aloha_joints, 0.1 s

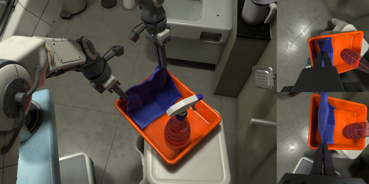R joints -64 43 93 151 -40 61, 569 239 685, 34 -2 -94, 40 -90 17, 3. L joints 25 41 95 21 48 -14, 727 324 691, 8 -25 -96, 42 -87 26, 6. Torso joints 482. Camera 551 -170 1353, 9 52 -85, 97 -25 -6
[0.439, 0.710, 1.655, 0.360, 0.841, -0.247, 0.08, -1.122, 0.749, 1.624, 2.633, -0.704, 1.058, 0.03, 0.482]

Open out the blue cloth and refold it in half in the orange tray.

[0.482, 0.768, 1.687, 0.524, 0.773, -0.430, 0.08, -1.114, 0.791, 1.619, 2.604, -0.666, 1.086, 0.01, 0.482]
